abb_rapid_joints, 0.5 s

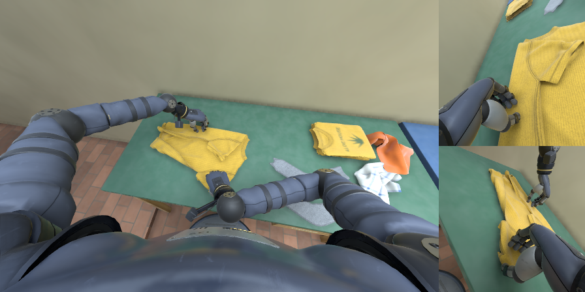R joints 40 19 -99 130 -2 -96 80, 284 36 823, 5 2 -100, 92 38 5, 36, tips 15 21 124, 21 72 125, 4 72 125, -12 73 122, -28 75 109. L joints 71 38 -97 78 103 -37 -39, 579 126 818, 0 -1 -100, -39 92 -1, 15, tips 15 -32 124, 21 -62 126, 5 -62 125, -12 -63 122, -27 -64 109. Torso joints 713. Base. Head 3 58. Camera 118 4 1410, 53 3 -85, 5 -100 0
T_ROB_R: MoveAbsJ [40.1,19.5,-98.8,129.8,-2.5,-96.1,80.0], vmax, fine, tool0;
T_ROB_R: g_MoveTo 35.7;
T_ROB_R: Set_thumb [15.2,21.5,124.0];
T_ROB_R: Set_index [20.7,72.2,125.5];
T_ROB_R: Set_middle [4.2,72.3,125.0];
T_ROB_R: Set_ring [-12.4,73.0,121.7];
T_ROB_R: Set_little [-27.8,75.1,109.4];
T_ROB_L: MoveAbsJ [71.4,37.9,-96.6,78.0,103.2,-37.4,-39.3], vmax, fine, tool0;
T_ROB_L: g_MoveTo 15.2;
T_ROB_L: Set_thumb [14.8,-31.7,124.2];
T_ROB_L: Set_index [21.1,-61.8,125.6];
T_ROB_L: Set_middle [4.5,-62.0,125.4];
T_ROB_L: Set_ring [-12.2,-62.6,121.7];
T_ROB_L: Set_little [-27.4,-64.2,109.1];
Set_torso [712.8];
Set_base [0.0,0.0,0.0];
Set_head [3.0,58.1];

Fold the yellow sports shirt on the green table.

T_ROB_R: MoveAbsJ [39.8,19.6,-99.4,128.5,-3.1,-94.7,80.6], vmax, fine, tool0;
T_ROB_R: g_MoveTo 36.0;
T_ROB_R: Set_thumb [15.0,20.9,124.8];
T_ROB_R: Set_index [20.8,72.9,125.2];
T_ROB_R: Set_middle [4.2,73.0,124.9];
T_ROB_R: Set_ring [-12.4,73.1,121.7];
T_ROB_R: Set_little [-27.8,75.3,109.4];
T_ROB_L: MoveAbsJ [71.3,37.8,-96.6,77.7,103.4,-37.4,-39.6], vmax, fine, tool0;
T_ROB_L: g_MoveTo 15.5;
T_ROB_L: Set_thumb [15.8,-31.6,124.2];
T_ROB_L: Set_index [20.1,-61.7,125.6];
T_ROB_L: Set_middle [3.5,-61.9,125.4];
T_ROB_L: Set_ring [-12.2,-62.9,121.7];
T_ROB_L: Set_little [-27.4,-64.8,109.1];
Set_head [2.8,58.1];
